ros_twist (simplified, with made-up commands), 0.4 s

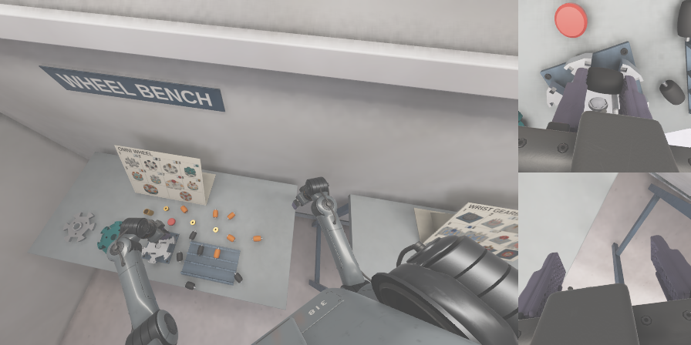R 300 -330 982, 0 0 -100, -3 -100 0, 94. L 508 322 944, 0 0 -100, -94 -34 0, 37. Base. Camera 212 -30 1809, 36 -21 -91, -50 -87 0

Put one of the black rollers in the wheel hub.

right_twist: {linear: {x: 0.000, y: 0.000, z: 0.000}, angular: {x: 0.00, y: 0.00, z: 0.00}}
right_gripper: {position: 0.094}
left_twist: {linear: {x: 0.000, y: 0.003, z: -0.008}, angular: {x: 0.00, y: 0.00, z: 0.00}}
left_gripper: {position: 0.024}
cmd_vel: {linear: {x: 0.000, y: 0.000}, angular: {z: 0.000}}
